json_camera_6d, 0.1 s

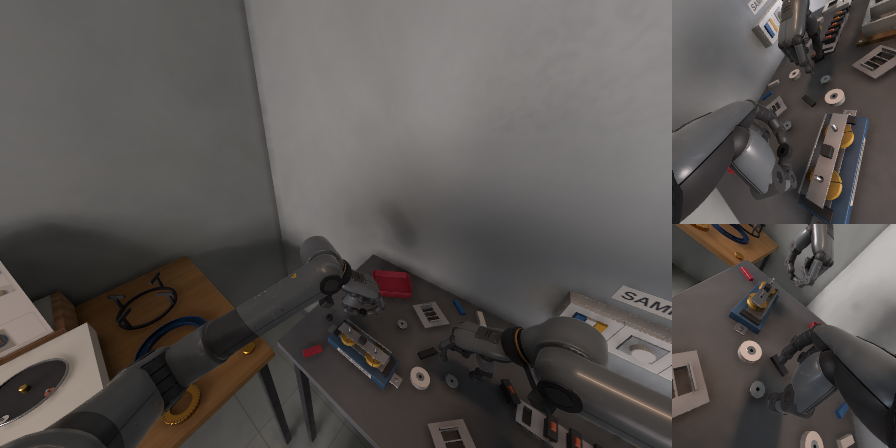R 279 316 507, 0 83 55, -68 -40 61, 27, tips 17 16 123, 26 76 125, 6 44 68, -13 42 60. L 69 231 583, 1 84 54, -99 9 -14, 8, tips 17 -29 107, 25 -62 109, 6 -44 68, -13 -42 61. Base. Camera 620, 0 -84 -54
{"right": {"position": [0.279, 0.316, 0.507], "rotation": [-0.732, 0.379, -0.566, -0.681, -0.403, 0.612], "gripper": 0.027, "thumb": [0.017, 0.016, 0.123], "index": [0.026, 0.076, 0.125], "middle": [0.006, 0.044, 0.068], "ring": [-0.013, 0.042, 0.060]}, "left": {"position": [0.069, 0.231, 0.583], "rotation": [0.166, 0.531, -0.831, -0.986, 0.094, -0.137], "gripper": 0.008, "thumb": [0.017, -0.029, 0.107], "index": [0.025, -0.062, 0.109], "middle": [0.006, -0.044, 0.068], "ring": [-0.013, -0.042, 0.061]}, "base": [0.000, 0.000, 0.000]}

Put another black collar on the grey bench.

{"right": {"position": [0.272, 0.276, 0.501], "rotation": [-0.677, 0.404, -0.616, -0.736, -0.368, 0.568], "gripper": 0.033, "thumb": [0.017, 0.012, 0.123], "index": [0.026, 0.080, 0.125], "middle": [0.006, 0.044, 0.074], "ring": [-0.013, 0.041, 0.065]}, "left": {"position": [0.050, 0.206, 0.623], "rotation": [0.114, 0.535, -0.837, -0.993, 0.066, -0.093], "gripper": 0.005, "thumb": [0.018, -0.031, 0.107], "index": [0.025, -0.060, 0.108], "middle": [0.006, -0.044, 0.069], "ring": [-0.013, -0.042, 0.061]}, "base": [0.000, 0.000, 0.000]}
